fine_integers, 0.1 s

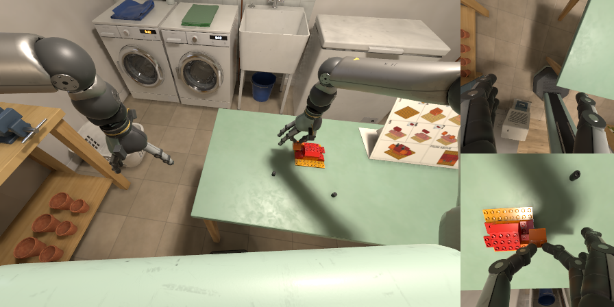R 587 -312 925, 0 0 -100, 14 99 0, 8, tips 0 -9 145, 23 78 145, 0 16 146, -23 79 145. L 421 242 1059, 0 0 -100, 0 -100 0, 126, tips 0 76 145, 23 -74 147, 0 -74 147, -23 -74 147. Base. Camera 127 -3 1527, 56 -2 -83, -4 -100 0
58701,-31233,92453,2249,31332,29,758,0,-936,14455,2303,7821,14493,0,1593,14617,-2303,7912,14456,42147,24229,105926,31414,5,-33,12610,0,7574,14486,2303,-7405,14655,0,-7405,14655,-2303,-7405,14655,0,0,0

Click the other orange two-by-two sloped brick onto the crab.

58750,-32843,92957,-3363,31245,34,0,0,-115,14084,2303,7783,14510,0,329,14129,-2303,7875,14473,42132,24212,105934,31412,3,-39,12610,0,7574,14486,2303,-7405,14655,0,-7405,14655,-2303,-7405,14655,7,11,3
